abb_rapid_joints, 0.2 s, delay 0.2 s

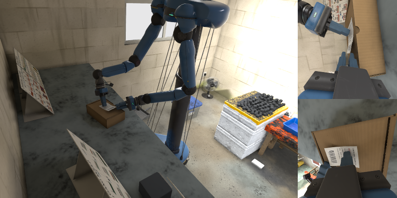R joints -21 29 59 25 -86 -11, 545 63 929, -12 40 -91, 49 -77 -40, 0. L joints -31 -22 92 -103 -32 10, 457 124 940, 98 2 -18, -18 19 -96, 13. Torso joints 813. Base. Camera 648 1290 1739, -29 -80 -52, -95 30 8
T_ROB_R: MoveAbsJ [-21.1,29.4,58.8,24.6,-86.3,-11.0], vmax, fine, tool0;
T_ROB_R: g_MoveTo 0.0;
T_ROB_L: MoveAbsJ [-31.0,-22.0,91.6,-102.9,-32.2,10.2], vmax, fine, tool0;
T_ROB_L: g_MoveTo 13.3;
Set_torso [812.6];
Set_base [0.0,0.0,0.0];

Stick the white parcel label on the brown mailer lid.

T_ROB_R: MoveAbsJ [-20.4,29.1,62.1,24.6,-89.2,-10.4], vmax, fine, tool0;
T_ROB_R: g_MoveTo 0.3;
T_ROB_L: MoveAbsJ [-46.1,-30.0,99.2,-95.5,-46.2,7.5], vmax, fine, tool0;
Set_base [0.1,0.0,0.0];
